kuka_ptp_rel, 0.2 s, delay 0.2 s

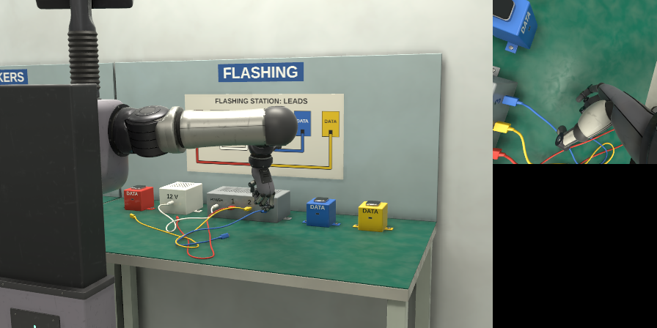R joints 109 81 63 114 89 73 -24, 445 -268 98, 41 56 -72, -37 -62 -69, 35, tips 13 6 97, 13 70 94, 5 37 63, -8 33 55. Torso joints 756. Base. Camera -1080 -850 452, 92 37 -15, 37 -93 -2

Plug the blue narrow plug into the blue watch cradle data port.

PTP_REL {A1 -0.77, A2 -6.49, A3 -0.85, A4 5.40, A5 -2.53, A6 5.69, A7 14.62}
GRIP(13.4)
SET_thumb({thumb_x 0.6, thumb_y 5.2, thumb_z -0.5})
SET_index({index_x 0.3, index_y -3.2, index_z 0.4})
